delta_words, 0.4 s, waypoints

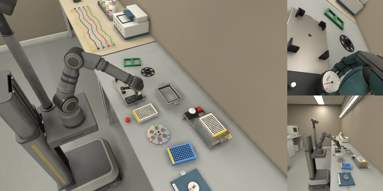R -24 911 831, 0 100 -1, 20 1 98, 38, tips 11 13 104, 18 64 105, 3 64 105. Base. Camera 1820, 1 75 66, 100 -1 0

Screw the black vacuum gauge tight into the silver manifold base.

R right 0 cw 44 close 15t502513498i499493499m500498500 B500500500
